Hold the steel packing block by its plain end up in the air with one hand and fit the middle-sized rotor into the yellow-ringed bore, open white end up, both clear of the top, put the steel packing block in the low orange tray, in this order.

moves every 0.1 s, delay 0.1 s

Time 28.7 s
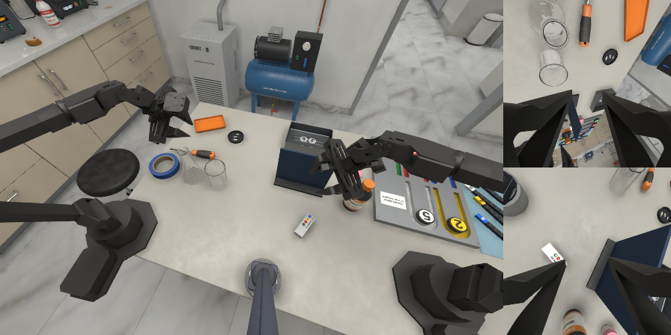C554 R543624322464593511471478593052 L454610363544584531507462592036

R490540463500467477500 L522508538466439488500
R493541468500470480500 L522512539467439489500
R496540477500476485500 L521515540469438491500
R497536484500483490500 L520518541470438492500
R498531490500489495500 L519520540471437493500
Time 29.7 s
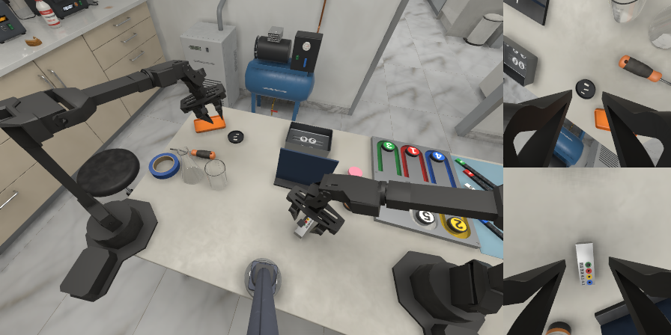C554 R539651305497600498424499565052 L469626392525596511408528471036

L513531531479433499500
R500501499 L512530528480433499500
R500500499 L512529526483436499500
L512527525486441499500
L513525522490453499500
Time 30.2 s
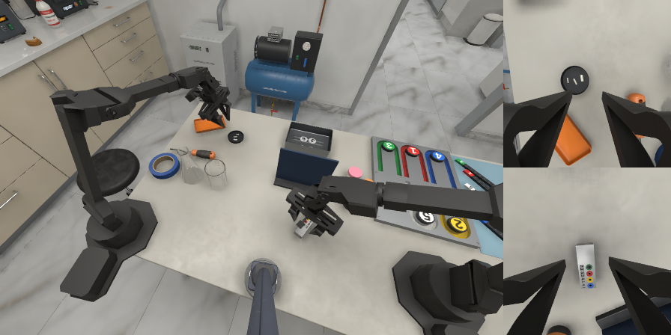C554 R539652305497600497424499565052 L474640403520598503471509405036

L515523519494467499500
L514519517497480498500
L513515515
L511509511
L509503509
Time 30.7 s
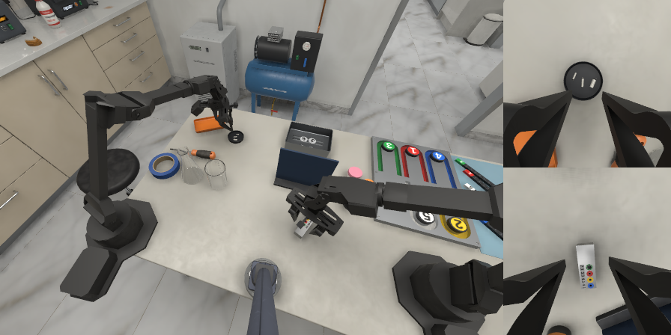C554 R539652305497600497424499565052 L477650408518598501509499400036

hold
hold
hold
hold
hold
R500500500 L504494504503500500478
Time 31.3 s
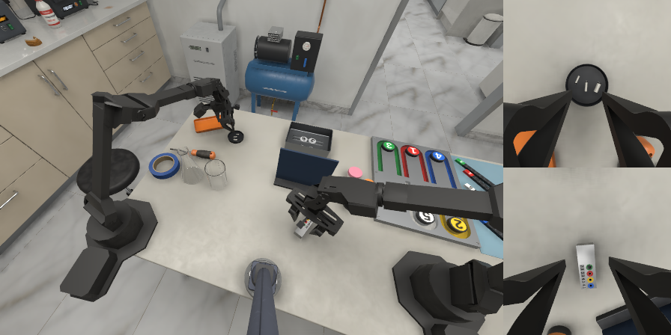C554 R539652305497600497424499565052 L478653410518598501510499400036

R500503501 L504497504503501501500
R501509502499500500500 L504504505504502503500
R502515502 L505511505504502505500
R503520503499500499500 L503516503504502505500
R503523503499500499500 L502518500503502504500
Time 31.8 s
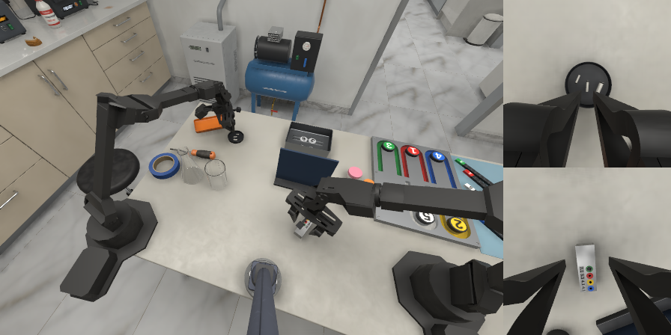C554 R539655305497600497424500564052 L478658410513599503508502400014

R503524503 L503514499502502502500
R503523503499500499492 L502512498500501500500
R502517503 L503507498
R502511502 L502503499
R501506501
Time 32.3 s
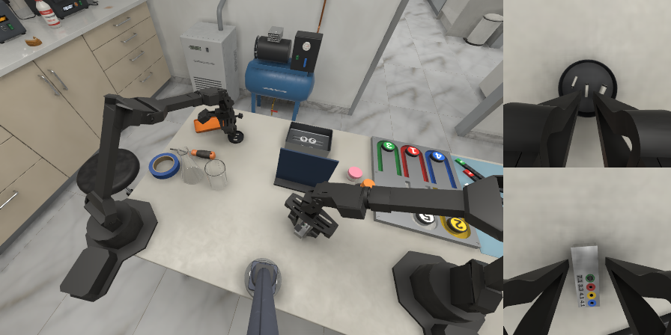C554 R540663306499600496423502564044 L479663409511599503507502400014

R501503501
hold
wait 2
L501499501
L500501502
L500503502500500500500
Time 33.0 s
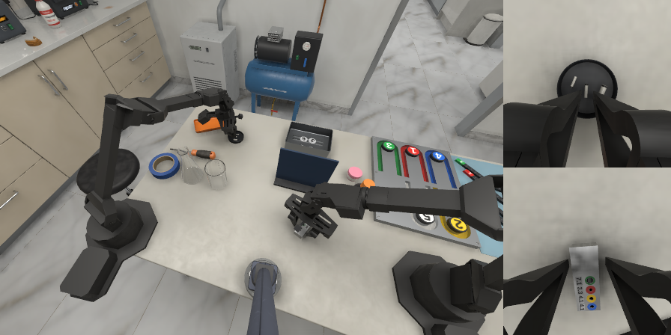C554 R540664306499600496423502564044 L479663409511599503507502400014

L499504502
hold
hold
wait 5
R500500500500500500460 L500499503501500499486
R500500500500500500460
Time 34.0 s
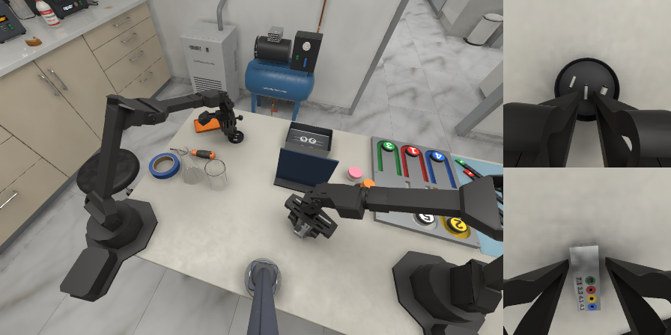C554 R540664306499600496423502564044 L479665409511599502506501400014

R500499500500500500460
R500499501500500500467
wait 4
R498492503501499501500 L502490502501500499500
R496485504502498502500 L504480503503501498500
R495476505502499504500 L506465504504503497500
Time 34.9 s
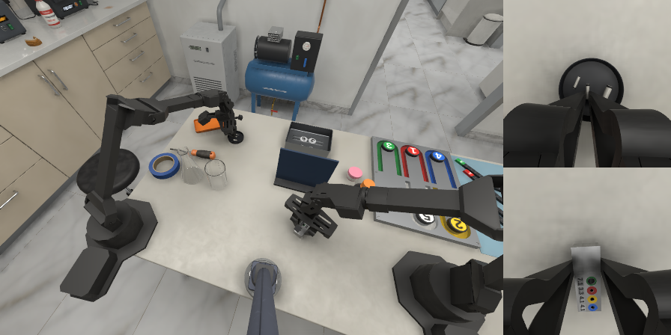C554 R541664306500600495423503564028 L478665410511599503507502400003

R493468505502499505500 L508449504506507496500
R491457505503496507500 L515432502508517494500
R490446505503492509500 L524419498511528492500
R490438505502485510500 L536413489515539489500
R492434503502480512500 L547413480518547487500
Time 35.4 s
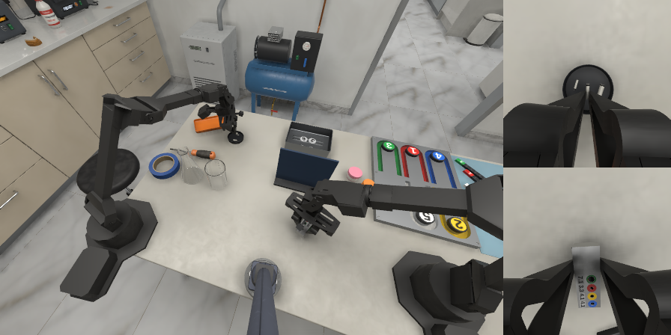C554 R541657306499600495419502559029 L481654409513599503486505401004

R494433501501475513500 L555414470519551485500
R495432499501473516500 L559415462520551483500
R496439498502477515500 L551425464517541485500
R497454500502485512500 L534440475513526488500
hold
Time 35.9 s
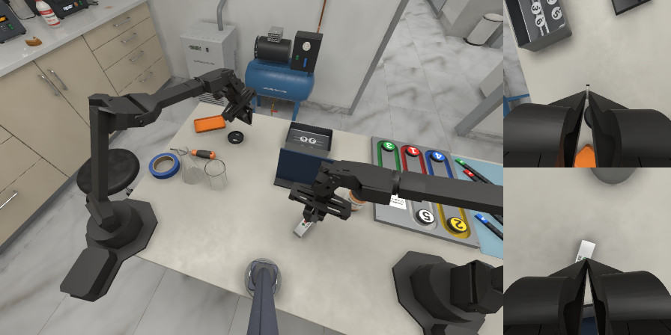C554 R540639305489599491405492529000 L500634397530595506432526431003

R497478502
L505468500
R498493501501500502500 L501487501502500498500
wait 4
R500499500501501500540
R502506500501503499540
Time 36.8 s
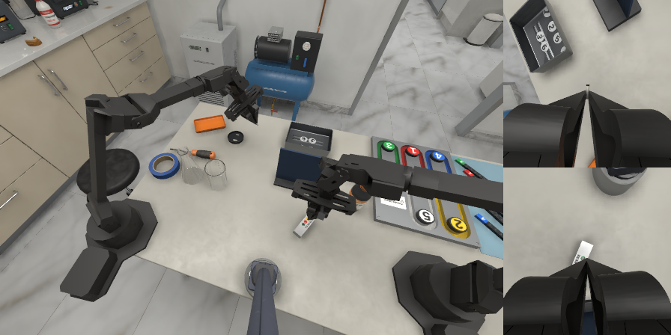C554 R540637305488599490404491526000 L502632395532595506429528436003

R502514500501508497540
R502522500501514495536
R501528501501519494500
R500531502501521493500
R500532502501522493500
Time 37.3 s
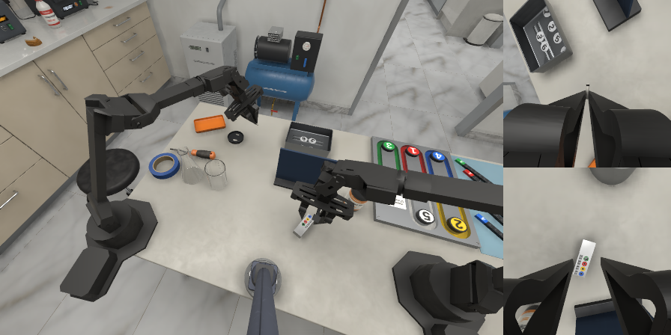C554 R541643305492599493409495541042 L502632395532595506429528436003

R500532502501522492500
R500531501502520493500
R500530501501516495500
R499527499501510497500
R499525498500506499500
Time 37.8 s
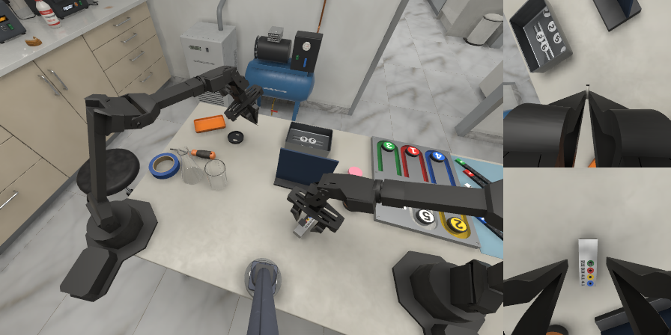C554 R541655306499600495424502565046 L502632395532595506429528436003

R499522497499502500500
R499520498
R499515498500499501500
R500510499
hold
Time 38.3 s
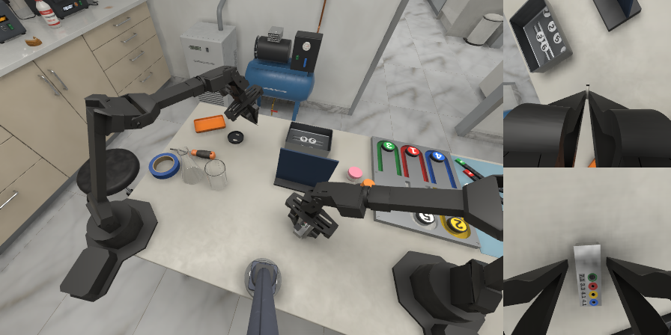C554 R540663306499600495426503567046 L502632395532595506429528436003

R500503499
hold
hold
hold
hold
R500500499500499500460
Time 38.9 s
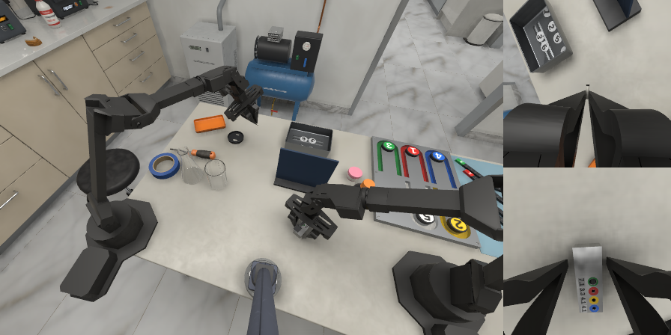C554 R540664306499600495426502567046 L502632395532595506429528436003

R500499499500499500460
R499499499500500500460
R499499499500500500465
hold
hold
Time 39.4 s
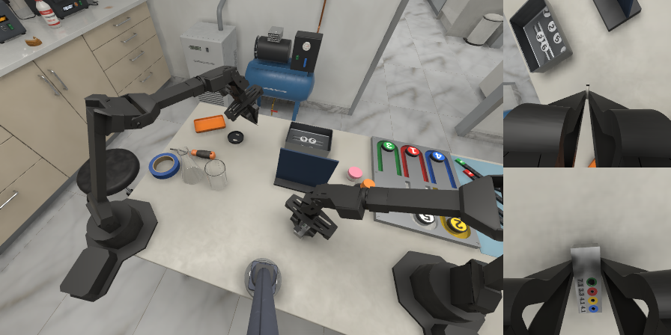C554 R541665306499600495426503567028 L502632395532595506429528436003

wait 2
R497491502501500501500
R495481504502500502500
R494470505503500503500
R492459505
R491456505504500506500
R490458505
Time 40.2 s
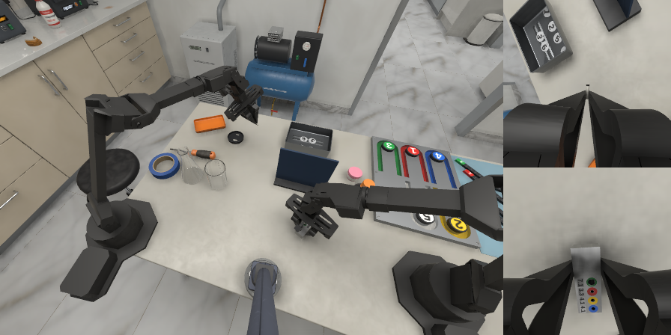C554 R541663306502600495426505567028 L502632395532595506429528436003

hold
hold
R492477504
hold
hold
R492477504 L501480501504501496500
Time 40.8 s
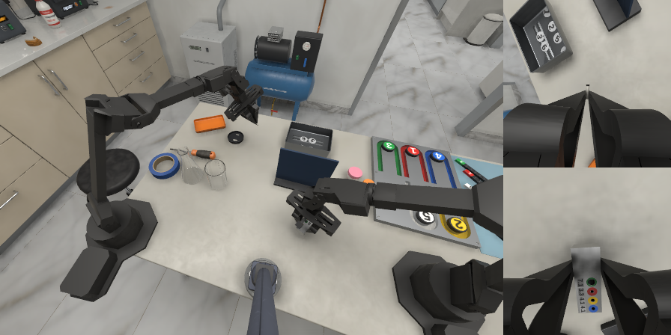C554 R541658306501600495426504567028 L502632395532595506429528436003

R493475504 L503473500506503495500
R493468504503499506500 L507464497509509493500
R493459504503496507500 L512455491512517492500
R493447503503489508500 L521446480516527490500
R494435501502481511500 L530441471518535488500
R495425498502473515500 L538436460520539486500
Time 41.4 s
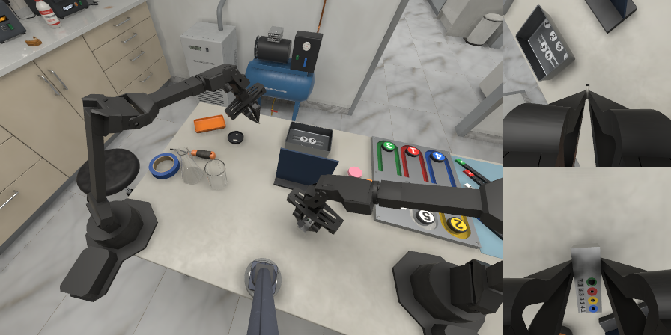C554 R541653306500600495423504563028 L505629394535593508421534450003

R496419495502467519500 L542432453521540484500
R498416492503464522500 L543428447521539482500
R501415489504462525500 L541426444521538481500
R504416487505462526500 L537425441520536480500
R507416486507462527500 L534424438520534479500
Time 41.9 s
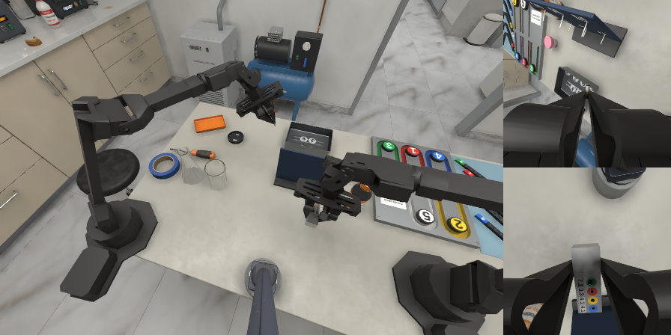C554 R541631303486599490403489524028 L520615377551586504414551505003

R510418487510462527500 L530423435520533478500
R513419488512463527500 L527423433520532478500
R514425490513466523500 L522424431520531478500
R515433492512472519500 L519426430520531477500
R514445494510480514500 L516426429520531476500
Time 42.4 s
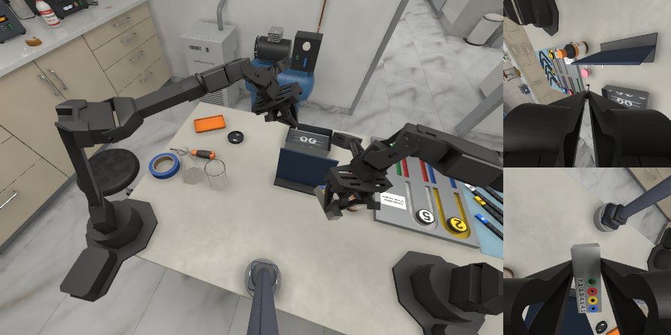C554 R545605298464592484414461467028 L533597352568573494442559557003

R513456496507488511500 L513428428521531476500
R511464498 L509433427522530476500
R508470499 L506438427523531475500
R506474499 L507449431524530476500
L509465438524528478500
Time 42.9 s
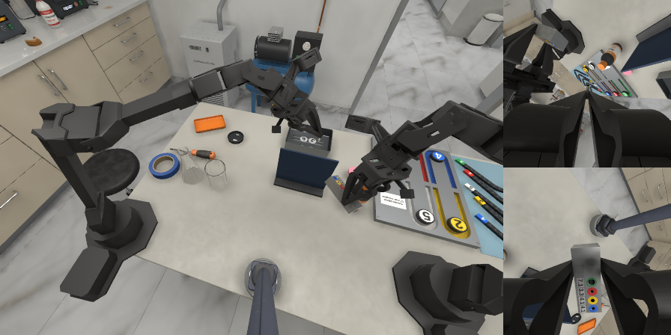C554 R549597298460590482422457454028 L540583328578560482483549586003

L511482450521522483500
L512493462517516487500
L512500474510510491500
L512506483
L510508490502502498500
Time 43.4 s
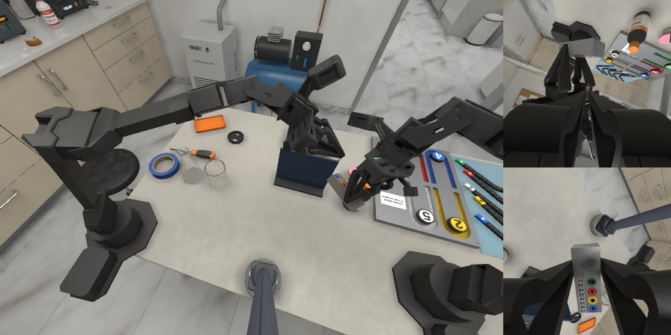C554 R550596298460590482423457454028 L545579310582550473518523596003

L508506494
hold
hold
L501495499
hold
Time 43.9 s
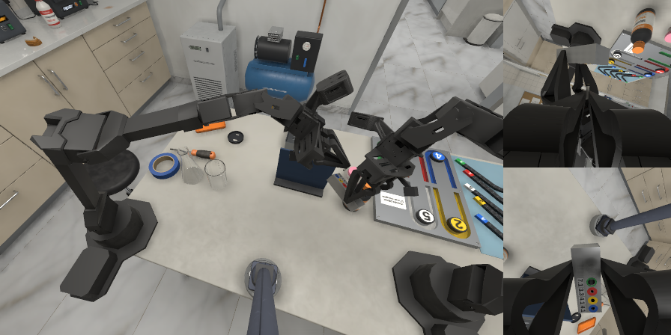C554 R550595298460590482423457454028 L548583308582551472520521596003

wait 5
L500493499
L501492499501501499500
L502496497502501500500
L502501495502501502500
L502505494502501502500
L501506494502502501500
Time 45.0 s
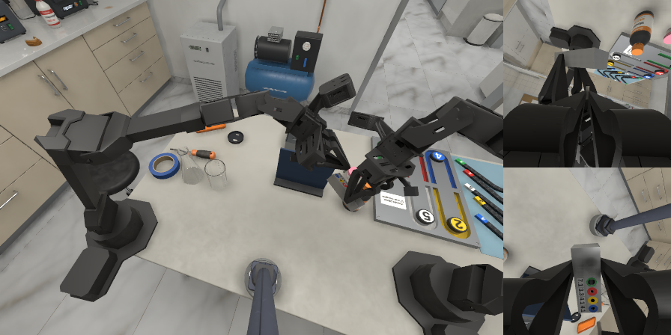C554 R550595298460590482423457454028 L549586307580554472520520596003

L497491494501501498500
L493478494500501495500
L492475494
hold
hold
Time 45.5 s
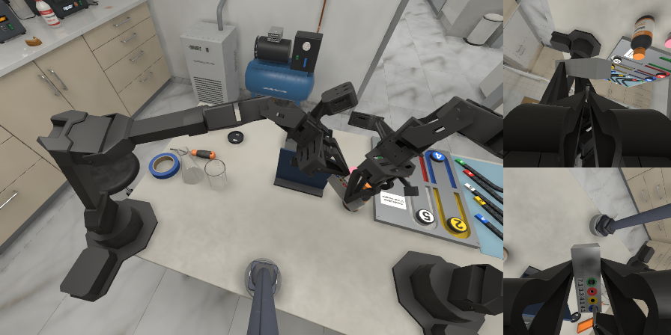C554 R550595298460590483423457454028 L549587306579554472521520596003

hold
L492472498500500494500
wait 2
R502482497504500505500 L492472498499499495500
R502481497 L492473498498498496500
R502481496 L492474498497498496500
R502480496 L493474498497498496500
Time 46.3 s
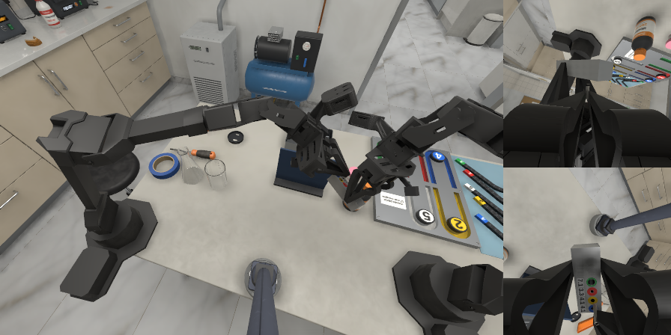C554 R550595298460590483423457454028 L549587306579554472519522596003

R502481496504499506500 L493475498
R502481496 L492476498
L492477498499500496500
L492477498
R501483497503500505500
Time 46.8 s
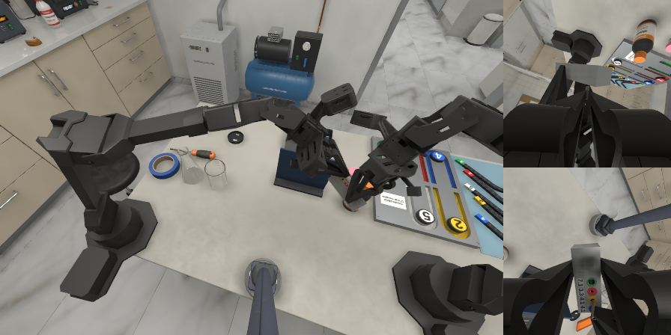C554 R550594297459590483423457453028 L549588305579554471518524595003

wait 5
L492476499
hold
hold
L492476499501501495500
L492476499503501495500
L492476500503502495500
L492476500503502495500
hold
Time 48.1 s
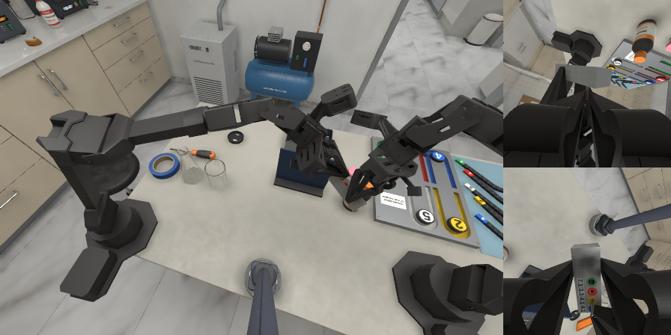C554 R550594297459590483423457453028 L549588305579555471519523595003

L493476499502501495500
L493477500
L493478500
hold
hold
hold
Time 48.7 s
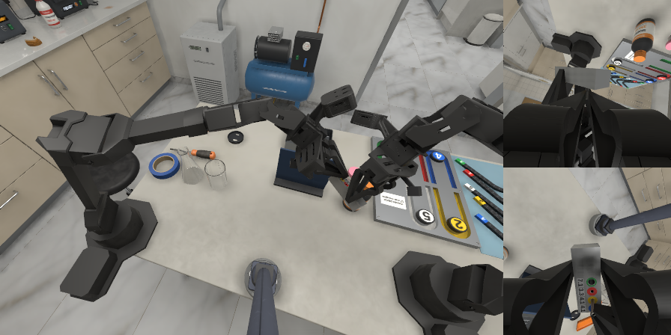C554 R550594297459590483423457453028 L549588305578555471521521596003

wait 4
R501484497503501505500 L494477500
R501484496502502504500 L494478500500500496500
L493480500
R501484497502502504500 L493481500
R501484497
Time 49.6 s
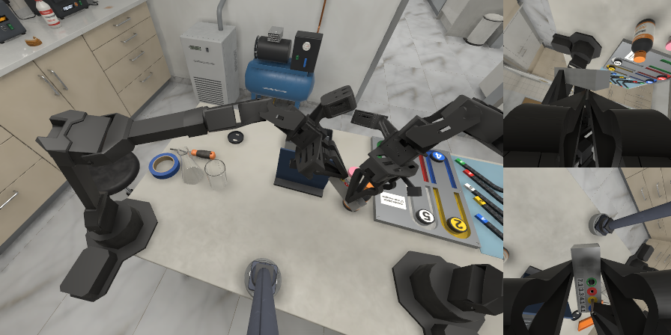C554 R550594297459590484422457455028 L549589305578555471521521595003

hold
L494478500
hold
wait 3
L494478500500499496511
hold
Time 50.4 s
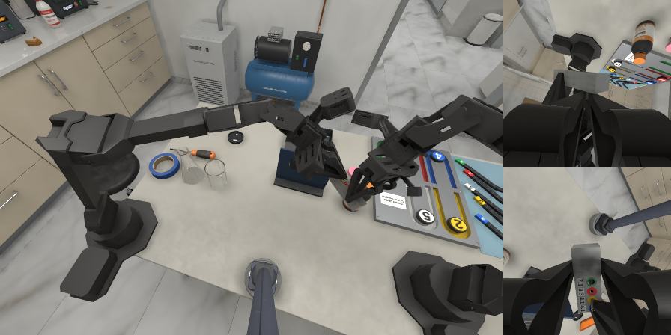C554 R550594297460590484421457456028 L548589305578555471521521595007

hold
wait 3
L492474500500500495500
L489471501
L484466504
R500485497 L476462509502501495500
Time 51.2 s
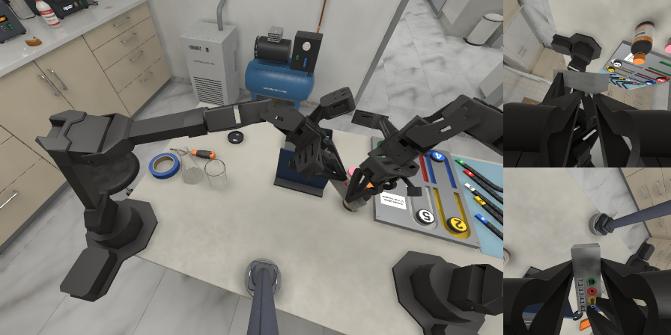C554 R550594297459590484421457456028 L548589306578556471520522595014

R499488499503500504500 L466463517505503495500
R497491501504500503500 L457470524509506496500
R496493502504499502500 L452487532511507498500
R495496503504498501500 L450505536512508500536
R492502506504496500500 L451522538511507502500
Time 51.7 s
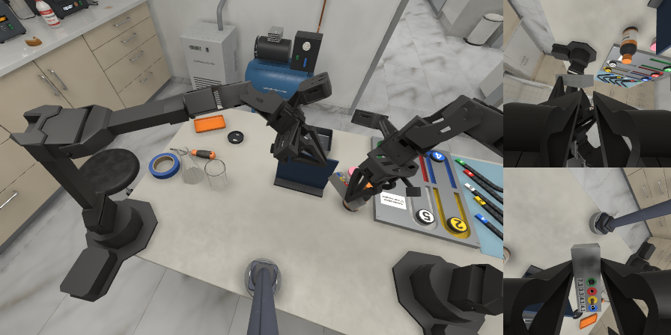C554 R550594298460590485421458455028 L537588314575559471527513596015

R487509510506493498500 L452533537509505503500
R481520516508490495500 L452539534507504504500
R476529520510487493500 L451543530506504504500
R471538522511485491500 L448544525505504504500
R469544521511484489500 L446545521505504504500
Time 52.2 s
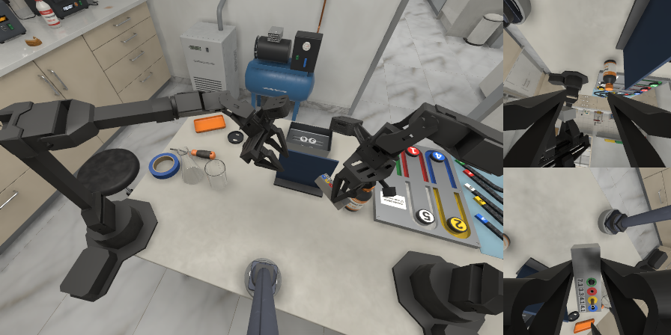C554 R544605303471595489424470442028 L518611328565570471535505593050

R468548520511484489500 L445543516505506503500
R469550519511484489500 L446540511506507501500
R470551519511483490500 L453531507507508499500
R472553518510483490500 L462522504507508498500
R476556515509482490500 L475509502506506497500
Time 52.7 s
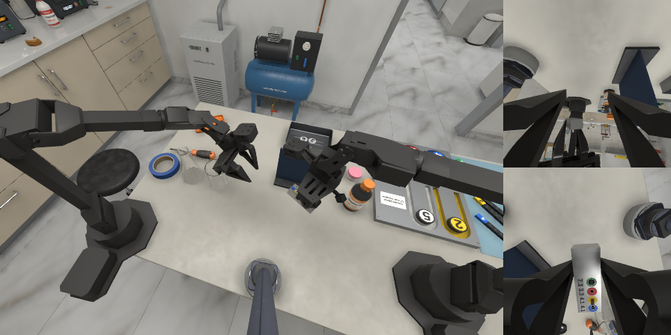C554 R534627310490599496436491424028 L498631332557576470545501589050

R481559512508483490500 L486500501
R484556508507484492500
R487551506505486494500 L498489501502500496500
R491545503504489497500
R495538501502492498500
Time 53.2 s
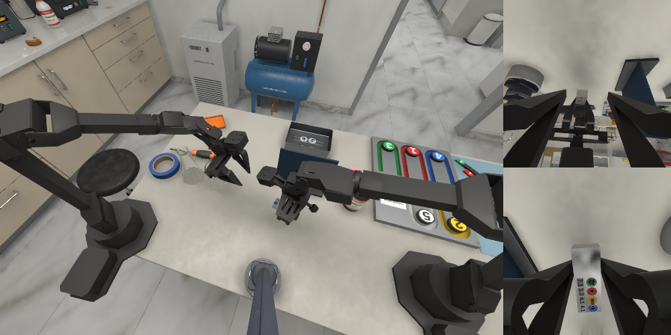C554 R529650313502600503452504412028 L495634332556577469549499587050

R497529500502496500500
R498519499501499500500
R498510499501500501500
R498504499
hold
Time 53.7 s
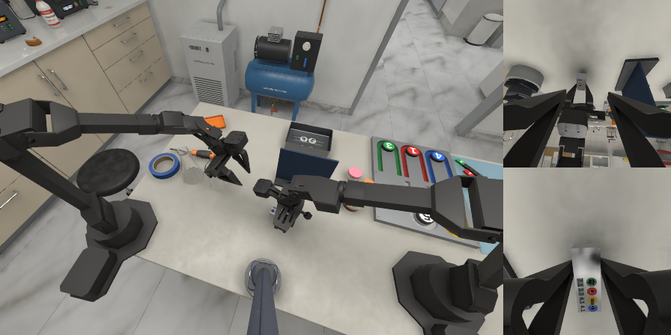C554 R528659313503600504455505411028 L495634332556577469549499587050

hold
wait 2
R499497500500501502500
R499498499
R500500500499502502500
R501503500
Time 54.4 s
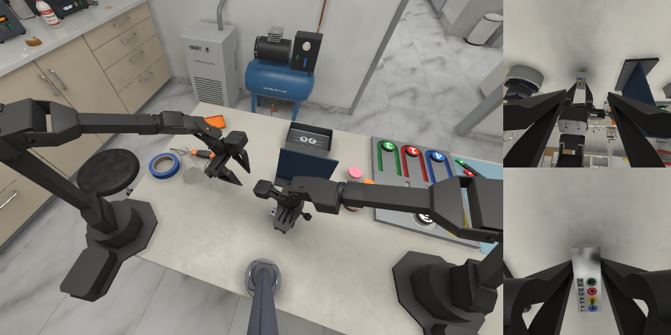C554 R528660313503600503454504411028 L495634332556577469549499587050

R502506501
R502508501499501501500
R502508501
R502508501
R501505501
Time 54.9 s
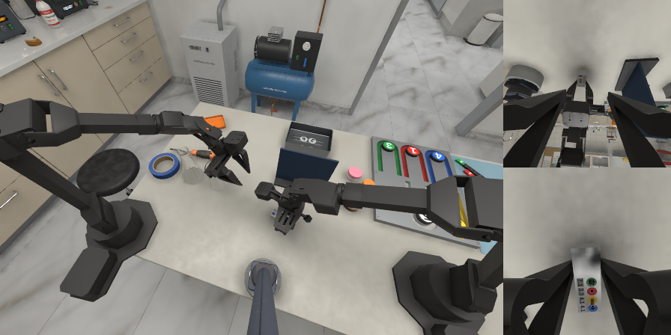C554 R529663312503600502453503412028 L495634332556577469549499587050

R500502501
hold
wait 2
R500495501500500501515
R500490501501500502500
R498485499501501503500 L503488501501500497500
